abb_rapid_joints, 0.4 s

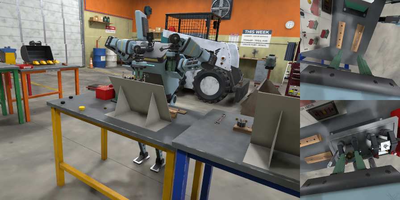R joints 148 0 -97 95 117 -82 93, 389 82 1007, 0 0 -100, -4 -100 0, 29. L joints 149 71 -84 116 115 -115 -38, 381 360 1097, 0 1 -100, -100 0 0, 46. Torso joints 363. Base. Camera 1659 1011 1269, -81 -52 -27, -55 83 6
T_ROB_R: MoveAbsJ [147.8,0.4,-96.6,95.1,117.1,-81.9,93.2], vmax, fine, tool0;
T_ROB_R: g_MoveTo 29.0;
T_ROB_L: MoveAbsJ [149.3,70.6,-83.7,116.1,115.1,-115.4,-38.2], vmax, fine, tool0;
T_ROB_L: g_MoveTo 45.6;
Set_torso [362.7];
Set_base [0.0,0.0,0.0];

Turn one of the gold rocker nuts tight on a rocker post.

T_ROB_R: MoveAbsJ [142.2,0.8,-90.9,95.0,111.9,-87.5,44.0], vmax, fine, tool0;
T_ROB_L: MoveAbsJ [149.4,70.6,-83.7,116.1,115.2,-115.5,-38.1], vmax, fine, tool0;
